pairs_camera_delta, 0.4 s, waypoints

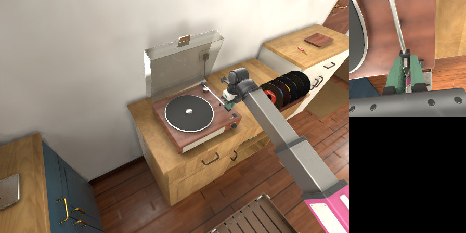R 290 -62 940, 0 64 77, 87 -38 31, 12. Camera 828, 0 -64 -77

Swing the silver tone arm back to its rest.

position x=+4 y=-13 z=-15 rotation rx=+0.5 ry=-0.4 rz=+0.3 grip=+28
